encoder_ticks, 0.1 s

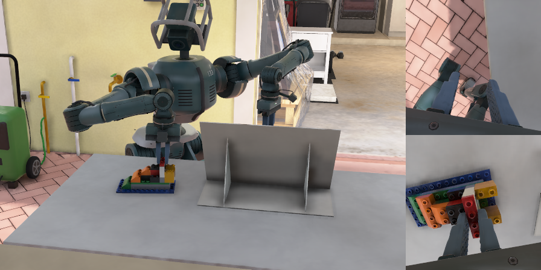R joints 74 70 -62 122 -88 107 -93, 366 -310 102, -1 -4 -100, 59 81 -4, 15. L joints 120 40 -111 115 -68 80 -86, 388 139 128, -1 0 -100, 41 -91 0, 40. Torso joints 223. Base. Camera 1723 -1111 737, -77 55 -33, 58 82 1
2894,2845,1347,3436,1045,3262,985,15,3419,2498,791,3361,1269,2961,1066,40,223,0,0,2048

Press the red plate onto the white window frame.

2894,2845,1347,3436,1045,3262,985,0,3419,2498,790,3361,1269,2961,1066,40,224,0,0,2048
